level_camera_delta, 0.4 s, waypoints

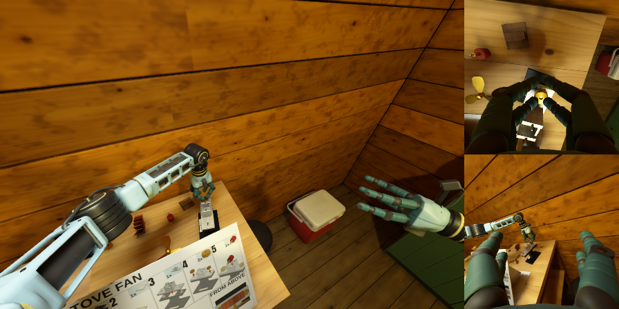R 353 343 276, -76 7 65, 62 37 69, 112, tips 19 -66 131, 19 66 131, -19 66 131, -19 -66 131. L -126 581 457, 0 100 1, 85 -1 53, 6, tips 19 11 132, 19 -11 131, -19 -13 131, -19 10 130. Base. Camera 713, 0 62 78, 100 0 0

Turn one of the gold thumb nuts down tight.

R500500501 L519505500500627500501t500500500i500500500m500503499r500502502 B500500500
